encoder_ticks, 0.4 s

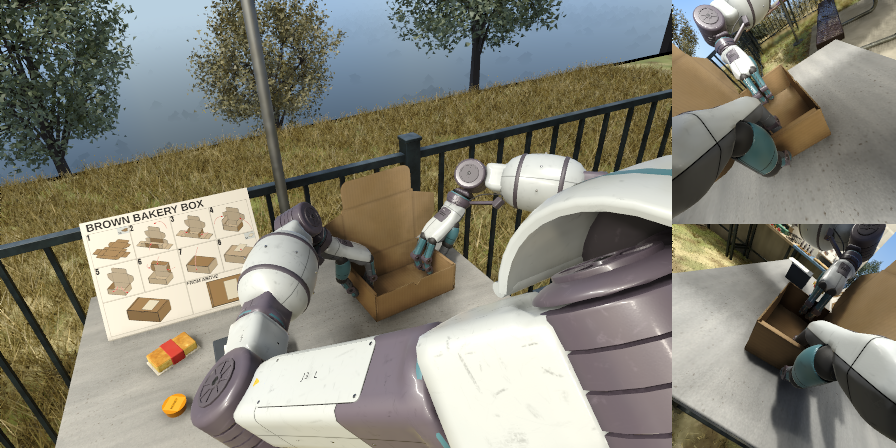R joints 75 37 -61 78 95 -69 -64, 745 -133 22, 0 1 -100, -3 100 1, 7, tips 22 69 148, 29 96 154, 6 99 154. L joints 69 34 -49 81 85 -76 -59, 739 124 38, 0 0 -100, -1 100 0, 4, tips 23 -53 150, 31 -78 154, 5 -77 155. Torso joints 490. Base. Camera -52 454 722, 82 -30 -49, -40 -91 -10
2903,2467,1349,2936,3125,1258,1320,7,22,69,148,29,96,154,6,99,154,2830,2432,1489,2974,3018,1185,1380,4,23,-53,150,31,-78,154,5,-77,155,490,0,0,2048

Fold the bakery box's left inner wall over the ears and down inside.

2905,2466,1347,2933,3122,1256,1319,12,23,62,150,29,103,154,6,104,155,2828,2430,1485,2969,3011,1190,1381,0,24,-65,146,31,-70,152,5,-70,152,489,0,0,2048
